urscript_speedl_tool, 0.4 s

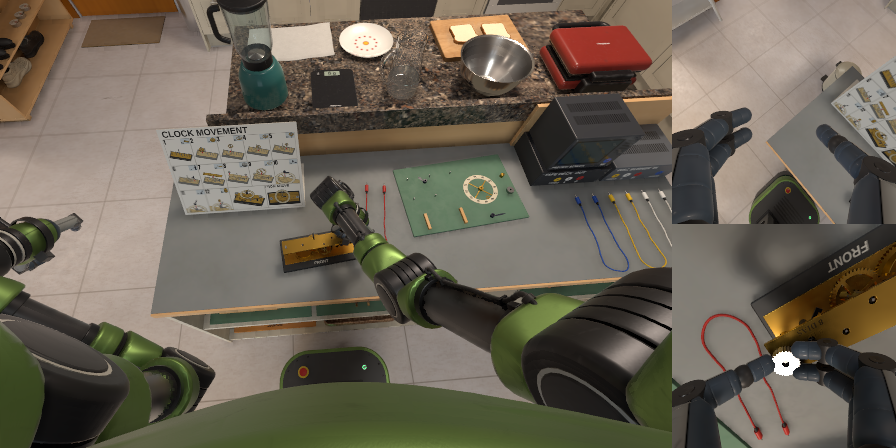R 49 933 423, -1 100 1, -98 -1 21, 14, tips 0 -16 128, 12 15 130, -12 14 130. L -559 587 253, -41 84 36, 66 0 75, 67, tips 0 43 145, 12 -41 147, -12 -41 147. Base. Camera 1002, 0 90 45, 100 0 0

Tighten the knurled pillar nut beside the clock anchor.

speedl(in_tool([0.003, 0.002, 0.001, 0.00, -0.01, 1.99]), a=5) # right
rq_move(254) # right
set_thumb([0.000, 0.000, 0.000]) # right
set_index([0.000, 0.000, 0.000]) # right
set_middle([0.000, 0.000, 0.000]) # right
speedl(in_tool([0.000, 0.000, 0.000, 0.00, 0.00, 0.00]), a=5) # left
rq_move(121) # left
set_thumb([0.000, 0.000, 0.000]) # left
set_index([0.000, 0.000, 0.000]) # left
set_middle([0.000, 0.000, 0.000]) # left
set_base([0.000, 0.000, 0.000])
